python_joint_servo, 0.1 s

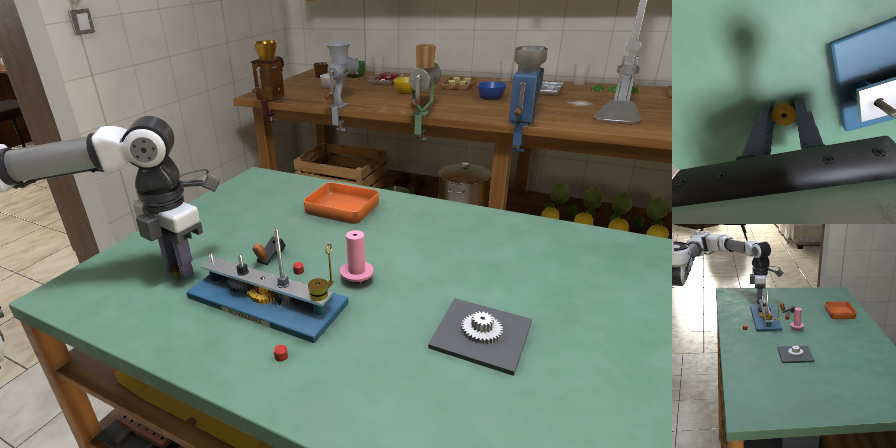R joints -67 95 80 129 81 95 -45, 607 18 15, 0 1 -100, -29 -96 -1, 27. Torso joints 568. Base. Camera 51 -495 458, 82 33 -47, 34 -94 -6
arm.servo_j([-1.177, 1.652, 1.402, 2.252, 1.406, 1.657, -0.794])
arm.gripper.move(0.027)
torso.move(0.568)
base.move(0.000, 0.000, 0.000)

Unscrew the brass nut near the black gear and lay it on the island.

arm.servo_j([-1.176, 1.651, 1.405, 2.254, 1.409, 1.655, -0.797])
arm.gripper.move(0.042)
